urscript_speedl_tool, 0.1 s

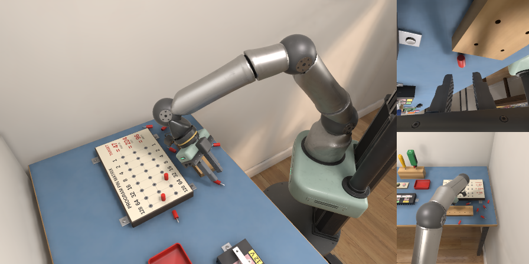R 71 636 488, 62 71 -34, 48 0 88, 26. Base. Camera 1499, 2 70 72, 100 -3 0

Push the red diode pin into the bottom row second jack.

speedl(in_tool([0.029, 0.000, 0.028, 0.00, 0.00, 0.00]), a=5)
rq_move(194)
set_base([0.000, 0.000, 0.00])
